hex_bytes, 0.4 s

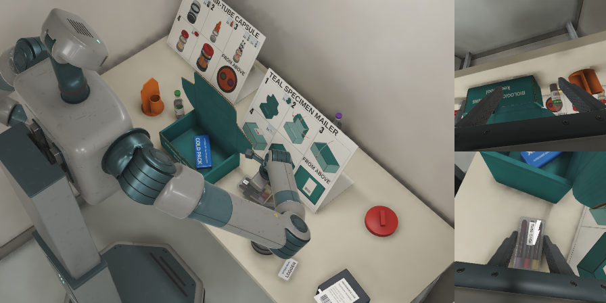R 69 1892 1112, -27 94 21, 61 0 79, 57. L -315 1849 1257, 66 65 39, -51 0 86, 128. Base. Camera 2697, -1 83 55, 100 1 0

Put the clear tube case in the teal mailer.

9B972F54773A80EA2AA1763296C7F0765A4C4C5000800800800
